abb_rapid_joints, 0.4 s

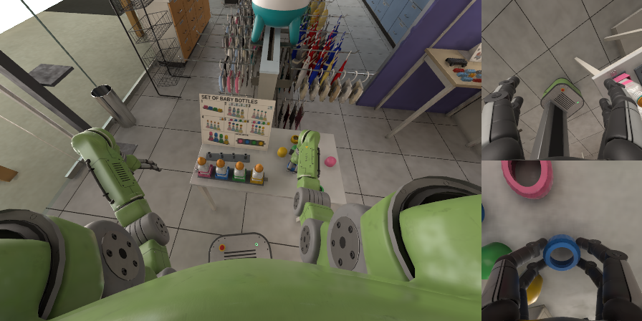R joints 19 6 30 53 146 108 -23, 509 -342 29, 0 0 -100, -86 50 0, 43, tips 19 -29 146, 18 30 146, -18 29 147, -18 -30 146. L joints 31 -25 81 57 121 146 -138, 411 395 216, 0 0 -100, 67 -75 0, 126, tips 18 74 147, 18 -74 147, -18 -74 147, -18 74 147. Torso joints 759. Base. Camera 100 -6 848, 50 -4 -87, -8 -100 0
T_ROB_R: MoveAbsJ [18.7,5.8,30.4,52.8,145.7,107.6,-22.8], vmax, fine, tool0;
T_ROB_R: g_MoveTo 42.6;
T_ROB_R: Set_thumb [19.0,-28.9,146.3];
T_ROB_R: Set_index [18.4,29.7,146.4];
T_ROB_R: Set_middle [-18.4,29.4,146.7];
T_ROB_R: Set_ring [-18.4,-29.9,146.1];
T_ROB_L: MoveAbsJ [31.1,-25.5,80.6,57.1,121.3,146.3,-138.1], vmax, fine, tool0;
T_ROB_L: g_MoveTo 126.1;
T_ROB_L: Set_thumb [18.4,74.0,146.6];
T_ROB_L: Set_index [18.4,-74.1,146.5];
T_ROB_L: Set_middle [-18.4,-74.1,146.5];
T_ROB_L: Set_ring [-18.4,74.1,146.5];
Set_torso [758.6];
Set_base [0.0,0.0,0.0];

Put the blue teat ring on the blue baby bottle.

T_ROB_R: MoveAbsJ [16.3,-2.5,48.5,55.6,134.9,126.8,-63.6], vmax, fine, tool0;
T_ROB_R: g_MoveTo 27.6;
T_ROB_R: Set_thumb [18.7,-20.1,143.9];
T_ROB_R: Set_index [18.4,16.1,143.0];
T_ROB_R: Set_middle [-18.4,15.8,143.3];
T_ROB_R: Set_ring [-18.4,-17.0,143.2];
Set_base [-0.1,0.1,0.0];
